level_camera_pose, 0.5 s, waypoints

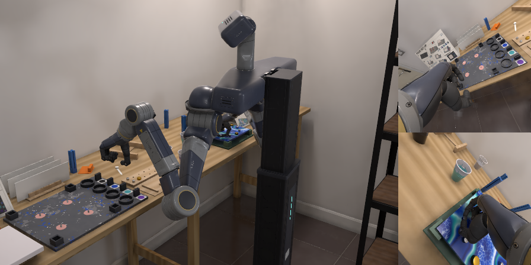R 114 897 2227, 0 100 0, -96 -1 27, 2, tips 18 34 106, 20 57 108, 6 45 63, -10 43 56, -22 42 50. L -275 660 1388, 0 100 0, 88 0 -48, 15, tips 17 -26 107, 17 -68 108, 6 -44 74, -10 -40 66, -21 -39 60. Base. Camera 934, 0 36 93, 100 0 0
R529724807500600500404499527002t500500500i500500500m500500500r500500500l500500500 L431665597500600500588500452015t500500500i500500500m500500500r500500500l500500500 B500500500

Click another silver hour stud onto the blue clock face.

R528724807500600500403500526002t500499500i500501500r500499501l501499501 L431665597500600500588500452016m500500499
